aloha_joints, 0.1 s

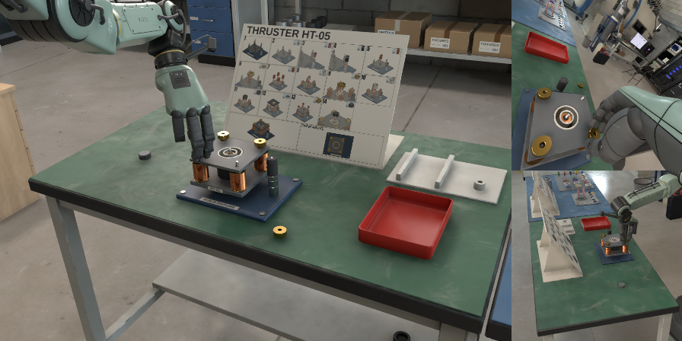R joints -29 41 39 -22 -110 142, 592 185 112, 0 0 -100, -42 -91 0, 21, tips 21 36 148, 31 75 150, 9 76 150, -14 52 67. Torso joints 824. Base. Camera 18 -589 565, 60 64 -47, 71 -71 -5
[-0.510, 0.718, 0.677, -0.385, -1.920, 2.479, 0.18, 0.021, 0.036, 0.148, 0.031, 0.075, 0.150, 0.009, 0.076, 0.150, -0.014, 0.052, 0.067, 0.824, 0.000, 0.000, 0.000]

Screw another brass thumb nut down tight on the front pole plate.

[-0.544, 0.601, 0.891, -0.501, -1.905, 2.220, 0.23, 0.020, 0.033, 0.148, 0.031, 0.079, 0.150, 0.008, 0.080, 0.150, -0.014, 0.052, 0.067, 0.824, 0.000, 0.000, 0.000]
